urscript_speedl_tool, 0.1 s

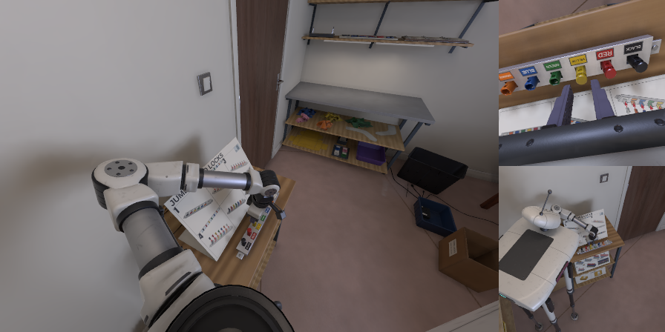R 22 604 372, -16 98 8, -47 0 -88, 28. Base. Camera 682, 0 66 75, 100 0 0

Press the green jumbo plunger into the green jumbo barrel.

speedl(in_tool([-0.132, -0.026, -0.182, 0.00, 0.00, 0.00]), a=5)
rq_move(191)
set_base([0.000, 0.000, 0.00])
